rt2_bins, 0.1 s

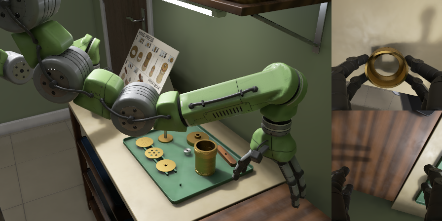R 353 -631 153, 0 0 -100, 0 100 0, 126, tips 18 -74 147, 18 74 147, -18 74 147, -18 -74 147. L 511 200 47, 0 0 -100, -15 -99 0, 61, tips 19 38 146, 18 -39 147, -18 -39 147, -18 39 146. Base. Camera -255 -856 683, 66 58 -47, 65 -76 -3

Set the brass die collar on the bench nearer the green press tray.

0 128 128 128 128 128 128 0 128 128 128 128 128 128 128 128 128 128 128 128 125 104 128 128 128 114 162 128 128 128 128 128 128 128 128 128 128 128 128 128 128 128
